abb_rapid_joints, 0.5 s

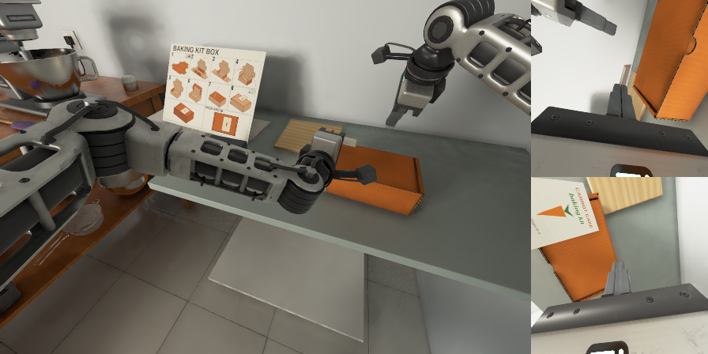R joints 89 35 -67 72 66 -94 -38, 617 -248 173, 39 -5 -92, 86 -33 39, 0. L joints 90 10 -107 100 -6 -63 16, 550 -115 142, 89 -45 -10, -9 4 -100, 0. Torso joints 338. Base. Head 6 40. Camera 125 8 386, 76 7 -64, 10 -100 0
T_ROB_R: MoveAbsJ [89.2,35.0,-66.5,72.2,66.3,-93.9,-38.0], vmax, fine, tool0;
T_ROB_R: g_MoveTo 0.0;
T_ROB_L: MoveAbsJ [89.6,9.6,-107.2,99.5,-5.5,-63.4,16.3], vmax, fine, tool0;
T_ROB_L: g_MoveTo 0.0;
Set_torso [338.2];
Set_base [0.0,0.0,0.0];
Set_head [5.6,40.0];

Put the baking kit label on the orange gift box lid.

T_ROB_R: MoveAbsJ [89.1,35.0,-66.6,72.3,66.3,-93.7,-37.9], vmax, fine, tool0;
T_ROB_L: MoveAbsJ [83.7,-8.5,-105.0,84.6,-4.9,-67.2,13.4], vmax, fine, tool0;
Set_torso [339.1];
Set_base [0.1,0.0,0.0];
